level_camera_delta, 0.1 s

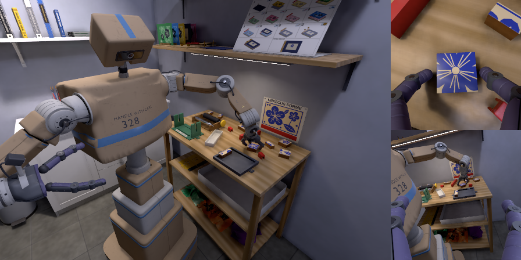R -281 299 389, 72 7 69, 65 24 -72, 126, tips 0 -74 146, 0 74 147. L 338 609 946, 29 83 48, 86 0 -51, 66, tips 0 41 146, 0 -41 147. Base. Camera 634, 0 46 89, 100 1 0

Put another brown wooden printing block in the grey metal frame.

R500500500500500500500 L500500500500500500491t500495500i500505500 B500500500
